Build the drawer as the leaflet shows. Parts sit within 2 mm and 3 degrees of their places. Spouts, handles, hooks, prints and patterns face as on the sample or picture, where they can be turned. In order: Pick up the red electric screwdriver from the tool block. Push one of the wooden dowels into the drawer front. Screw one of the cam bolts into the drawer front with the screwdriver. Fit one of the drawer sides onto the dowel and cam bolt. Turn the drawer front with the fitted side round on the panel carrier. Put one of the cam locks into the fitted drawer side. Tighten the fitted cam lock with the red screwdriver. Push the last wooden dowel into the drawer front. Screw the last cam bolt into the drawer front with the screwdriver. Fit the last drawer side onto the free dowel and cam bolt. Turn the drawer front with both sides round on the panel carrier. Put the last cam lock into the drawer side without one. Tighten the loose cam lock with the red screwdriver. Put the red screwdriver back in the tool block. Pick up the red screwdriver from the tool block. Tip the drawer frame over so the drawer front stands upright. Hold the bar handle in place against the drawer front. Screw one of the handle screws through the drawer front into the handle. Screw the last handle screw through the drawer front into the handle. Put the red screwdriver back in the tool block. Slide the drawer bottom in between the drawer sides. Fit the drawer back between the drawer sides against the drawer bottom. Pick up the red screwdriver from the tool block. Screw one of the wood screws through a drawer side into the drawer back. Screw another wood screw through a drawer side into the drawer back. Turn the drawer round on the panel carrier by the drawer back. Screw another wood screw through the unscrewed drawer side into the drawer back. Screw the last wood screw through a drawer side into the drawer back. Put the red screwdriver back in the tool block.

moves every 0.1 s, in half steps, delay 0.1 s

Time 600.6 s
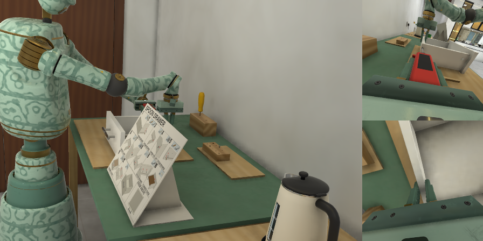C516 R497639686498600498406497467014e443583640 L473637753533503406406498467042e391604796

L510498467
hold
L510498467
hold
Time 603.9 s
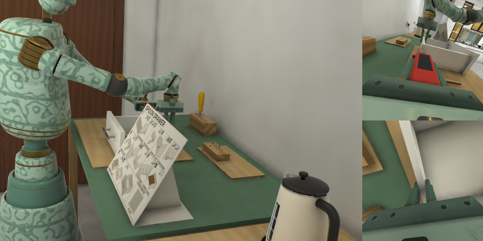C516 R497639685498600497406497467014e443583639 L474637751533502406406497467042e391605795

R498494502 L499496488
L496496498
R498494504 L493496505
L493496505
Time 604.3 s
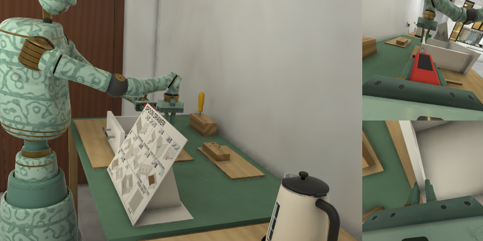C516 R498639685498600498405497468014e443583639 L475637751534502406406499466042e391605795

hold
hold
hold
hold
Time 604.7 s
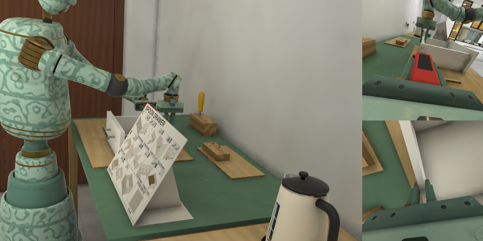C516 R497639685498600498405497468014e443583639 L474637751533503406406500467042e391604796

hold
hold
L496498502
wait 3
R500494502502500500527
R500494500
